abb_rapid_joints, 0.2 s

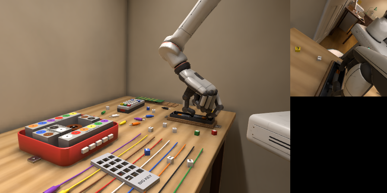R joints -29 34 105 -34 91 146, 443 159 27, 2 1 -100, -76 -65 -2, 25, tips 24 35 155, 24 99 157, 9 64 89, -14 61 79, -31 60 72. Torso joints 493. Base. Camera -252 636 281, 92 -32 -21, -33 -94 3
MoveAbsJ [-29.1,34.2,104.5,-34.1,91.2,145.8], vmax, fine, tool0;
g_MoveTo 24.8;
Set_thumb [24.0,35.4,154.9];
Set_index [23.7,98.7,156.9];
Set_middle [9.0,64.2,89.1];
Set_ring [-14.0,61.1,79.4];
Set_little [-31.3,59.7,71.9];
Set_torso [492.8];
Set_base [0.0,0.0,0.0];

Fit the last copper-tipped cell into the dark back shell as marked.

MoveAbsJ [-29.1,33.7,104.6,-34.2,91.7,145.6], vmax, fine, tool0;
g_MoveTo 28.0;
Set_thumb [23.0,32.3,154.9];
Set_index [22.7,101.7,156.8];
Set_middle [9.1,64.3,89.1];
Set_ring [-14.1,61.4,79.3];
Set_little [-30.8,59.7,71.9];
Set_base [-0.2,0.1,0.0];
